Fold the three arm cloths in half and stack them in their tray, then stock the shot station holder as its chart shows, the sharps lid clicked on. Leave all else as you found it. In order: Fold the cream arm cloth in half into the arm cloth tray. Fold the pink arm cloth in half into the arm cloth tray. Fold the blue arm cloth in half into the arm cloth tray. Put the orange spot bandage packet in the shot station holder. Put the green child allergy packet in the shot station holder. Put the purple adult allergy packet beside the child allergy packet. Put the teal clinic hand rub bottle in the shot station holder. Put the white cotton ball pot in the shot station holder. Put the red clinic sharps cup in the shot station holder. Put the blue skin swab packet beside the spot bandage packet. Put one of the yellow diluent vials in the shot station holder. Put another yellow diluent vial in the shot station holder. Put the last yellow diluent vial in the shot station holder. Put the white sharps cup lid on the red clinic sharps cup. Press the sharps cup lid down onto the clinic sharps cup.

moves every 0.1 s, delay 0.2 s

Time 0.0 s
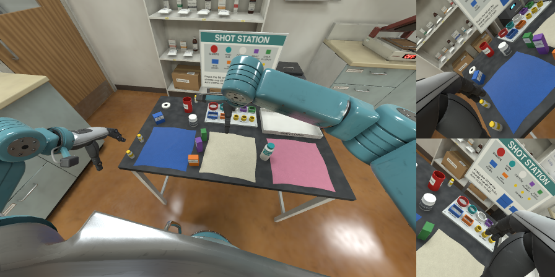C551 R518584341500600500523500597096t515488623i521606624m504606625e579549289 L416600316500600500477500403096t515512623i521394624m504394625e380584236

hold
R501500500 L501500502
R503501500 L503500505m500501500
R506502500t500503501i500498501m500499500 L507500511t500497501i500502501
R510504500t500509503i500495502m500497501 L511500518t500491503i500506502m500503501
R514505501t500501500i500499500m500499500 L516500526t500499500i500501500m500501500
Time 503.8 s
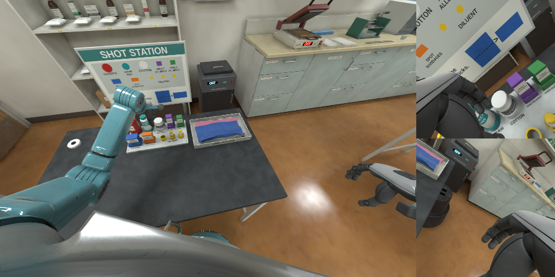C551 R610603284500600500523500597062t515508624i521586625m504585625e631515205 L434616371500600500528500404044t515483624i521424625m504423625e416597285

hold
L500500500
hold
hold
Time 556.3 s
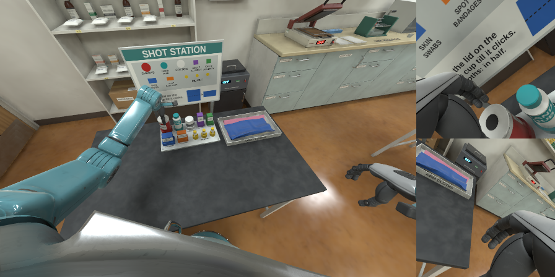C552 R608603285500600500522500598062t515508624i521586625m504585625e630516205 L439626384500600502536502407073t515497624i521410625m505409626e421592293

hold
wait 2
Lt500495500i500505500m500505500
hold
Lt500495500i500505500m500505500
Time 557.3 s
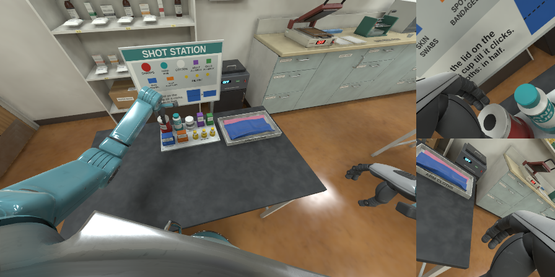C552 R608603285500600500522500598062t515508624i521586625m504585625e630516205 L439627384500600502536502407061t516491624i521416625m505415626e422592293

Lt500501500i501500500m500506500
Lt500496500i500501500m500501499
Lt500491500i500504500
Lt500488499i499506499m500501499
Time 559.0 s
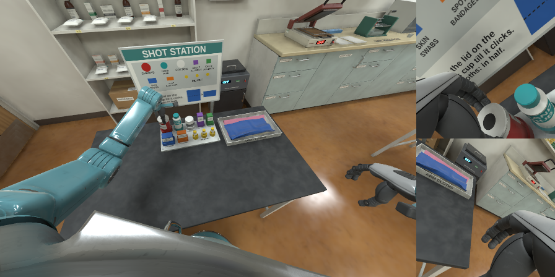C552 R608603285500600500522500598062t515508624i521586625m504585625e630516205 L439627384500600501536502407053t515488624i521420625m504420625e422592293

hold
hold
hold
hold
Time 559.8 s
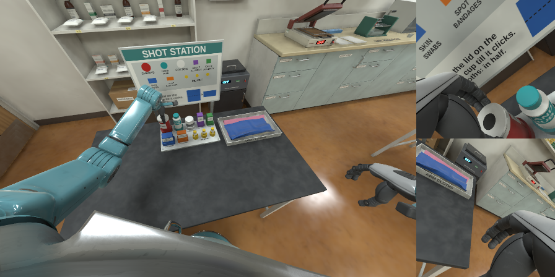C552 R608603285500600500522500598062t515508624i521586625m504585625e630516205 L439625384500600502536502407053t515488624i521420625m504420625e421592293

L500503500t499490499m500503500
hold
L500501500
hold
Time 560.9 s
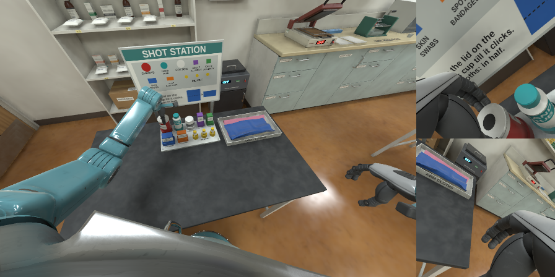C552 R608603285500600500522500598062t515508624i521586625m504585625e630516205 L439627384500600502536502407056t514490624i522419625m504419626e422592293

Lt500507500i500493500m500493500
Li500492500m500493500
Lt501505500
Lt501502500
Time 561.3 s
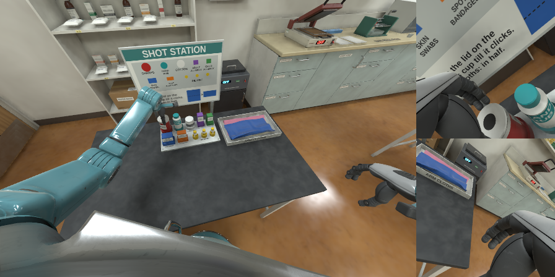C552 R608603285500600500522500598062t515508624i521586625m504585625e630516205 L439627384500600502536502407066t514494624i522413625m504413626e422592293

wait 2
Rt500499500i500501500m500502500 L500498500
Rt500493500i500507500m500507500 L500495500m500499500
Rt500487500i500512500m500512500 L500489500
Rt500484499i500514500m500516500 L500485499t500501500i499499500
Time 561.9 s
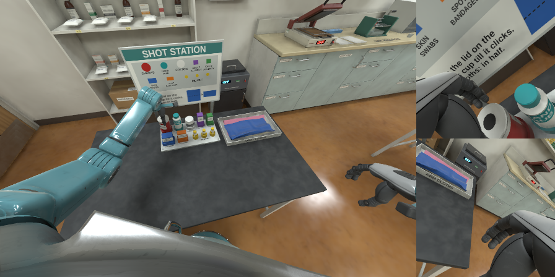C552 R608603285500600500522500598062t515508624i521586625m504586625e630516205 L439626384500600502536502407073t515497624i522410625m504410626e422592293

Rt501486499i500510500m500514500 L500480498
Ri500506499 L500477496500501500500t500502500i500497500m500498500
Rt500496499i500504499 L501478488500503500500
L501482479500504500500t500502500i500497500m500497500
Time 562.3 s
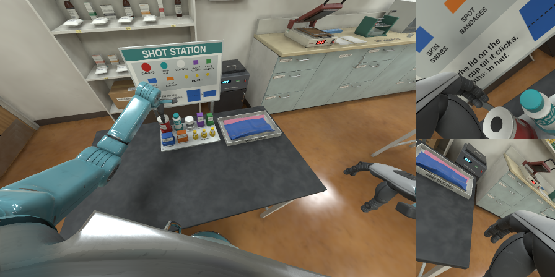C552 R608603285500600500522500598092t515493624i521600625m504601626e630516205 L439622384500600502536502407074t515498624i521409625m504409626e421591294

L502487470500506500500t500503500i500498500m500497500
L503491464500508500500i500498500e478508480
L503493461500508500500t500503500i500497500m500497500
L503493461500508500500i500497500m500497500
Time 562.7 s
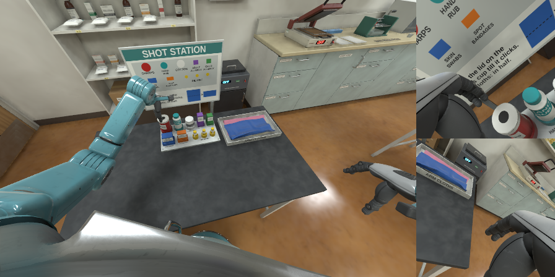C552 R608603285500600500522500598096t515488623i522605624m504606626e630516205 L440613377500600502532502405079t515500624i521406625m504406626e416592291

L504493461500508500500t500503500i500496500m500496500
L504493461500508500500
L503493461500508500500t500504500i500497500m500496500
L503493461500509500500
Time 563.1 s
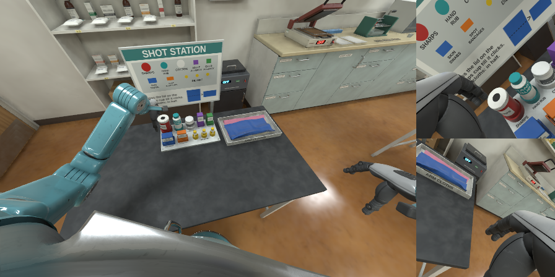C552 R608603285500600500522500598096t515487623i522606624m504606626e630515205 L442609359500600504519504402087t515504624i521401625m504402626e408595281

L503493462500509500500t501503500i500497500m500496500
L503493463500508500500t501502499
L503494467500507500500t500503499i500498499m500497499
L502495472500506500500i500497499m500497499
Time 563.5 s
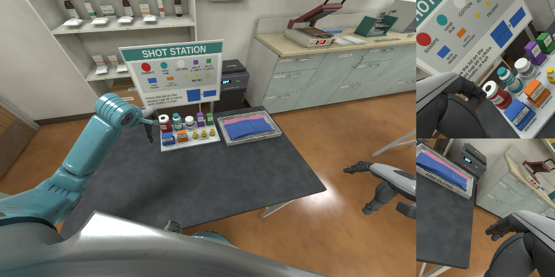C552 R608603285500600500521500598096t515487623i522606624m504606626e630516205 L443606343500600505507505400096t515509624i521397625m504398626e401596271

L502496477500505500500m500498500
L501497482500503500500
L501498488499502500500
L501499493499502500500t500501500
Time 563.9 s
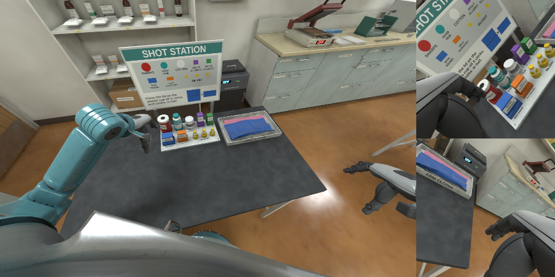C552 R608603285500600500522500598096t515487623i522606624m504606626e630516205 L444604331500600506498506400096t515511623i521396625m504394625e396596264

hold
L500500499500500500500
hold
hold
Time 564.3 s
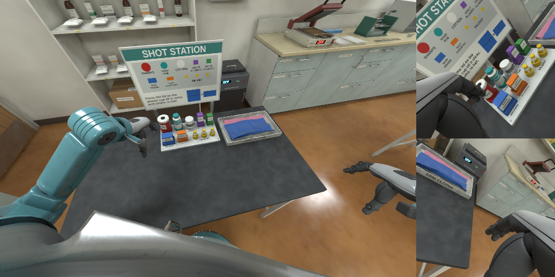C552 R608603285500600500522500598096t515487623i522606624m504606626e630516205 L445603327500600505495505400096t515512623i521394624m504394625e395596262

hold
hold
hold
hold
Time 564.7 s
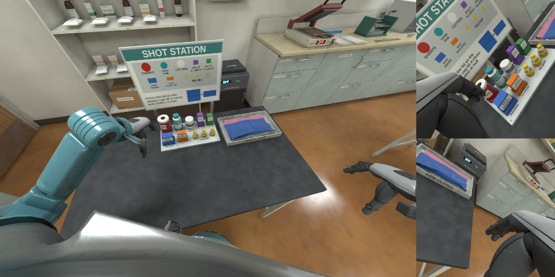C552 R608603285500600500522500598096t515487623i522606624m504606626e630516205 L445603327500600505495505400096t515512623i521394624m504394625e395596262

hold
hold
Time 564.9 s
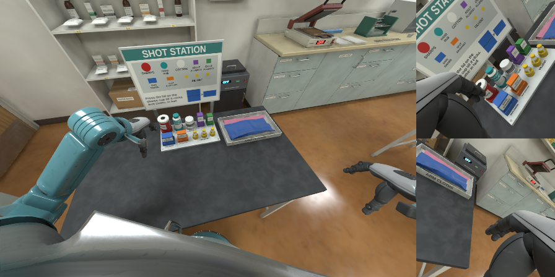C552 R608603285500600500522500598096t515487623i522606624m504606626e630516205 L445603327500600505495505400096t515512623i521394624m504394625e395596262

hold
hold
hold
hold
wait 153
done
